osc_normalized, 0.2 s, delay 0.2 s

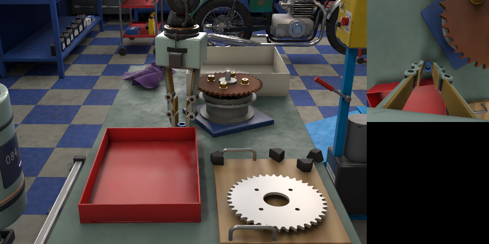R 582 104 41, -1 0 -100, 97 -24 -1, 27. Camera 635 -1069 561, -4 91 -41, 100 4 -1

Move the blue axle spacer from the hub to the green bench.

[0.000, 0.000, 0.000, 0.000, 0.000, 0.000, 0.54]
